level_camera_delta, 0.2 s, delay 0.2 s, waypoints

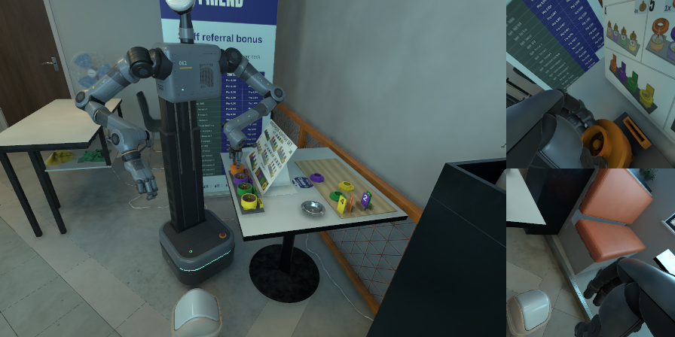R -375 570 819, -2 100 -1, 71 1 -71, 34, tips 17 22 123, 26 72 125, 6 72 124, -13 40 67. L -57 656 1259, -1 100 0, 19 1 -98, 39, tips 17 -18 123, 26 -74 125, 6 -72 125, -14 -43 57. Base. Camera 1484, 2 48 88, 100 -5 0

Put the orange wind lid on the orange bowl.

R500499501501500500501t500500500i500500500r500500500 L500500498499506499505t500503500i500498500m500497500r500500500 B500500500
